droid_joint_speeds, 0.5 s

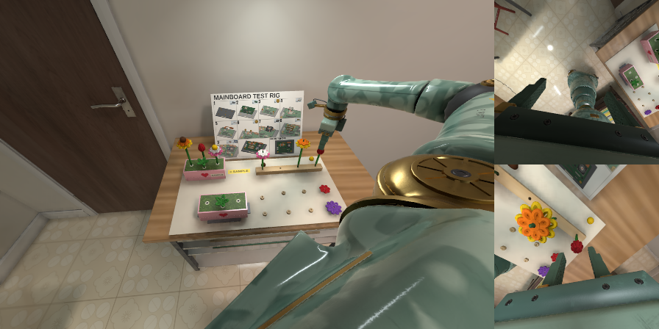R joints 77 95 -87 88 116 -91 4, 321 -629 168, -3 -4 -100, 28 -96 3, 43. L joints 137 36 -110 94 -95 115 -165, 454 190 445, 0 0 -100, 0 -100 0, 110. Torso joints 369. Base. Camera 116 -53 606, 52 -45 -73, -65 -76 0

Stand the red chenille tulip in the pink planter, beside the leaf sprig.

[-0.12, -0.09, -0.12, -0.13, -0.05, 0.29, -0.11, 0.61, 0.00, 0.00, 0.00, 0.00, 0.00, 0.00, 0.00, 0.00, 0.000, 0.000, 0.000, 0.000]
